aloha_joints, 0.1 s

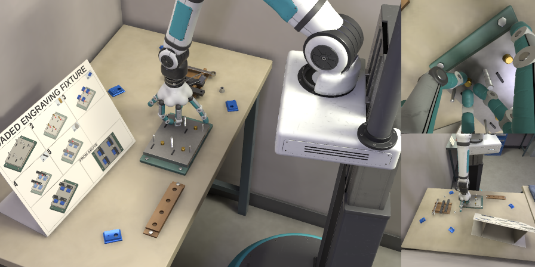R joints 18 52 113 0 15 -97, 486 -140 45, 0 0 -100, 19 98 0, 15, tips 0 -16 146, 90 -29 145, 9 13 146, -10 12 146, -100 -32 140. Torso joints 874. Base. Camera 160 1241 1364, 13 -70 -70, -98 -18 1
[0.319, 0.910, 1.967, 0.000, 0.261, -1.699, 0.10, 0.000, -0.016, 0.146, 0.090, -0.029, 0.145, 0.009, 0.013, 0.146, -0.010, 0.012, 0.146, -0.100, -0.032, 0.140, 0.874, 0.000, 0.000, 0.000]

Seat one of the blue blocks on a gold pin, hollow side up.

[0.319, 0.897, 1.974, 0.000, 0.267, -1.700, 0.19, 0.000, -0.023, 0.147, 0.104, -0.033, 0.137, 0.014, 0.019, 0.147, -0.013, 0.019, 0.147, -0.108, -0.035, 0.134, 0.874, 0.000, 0.000, 0.000]
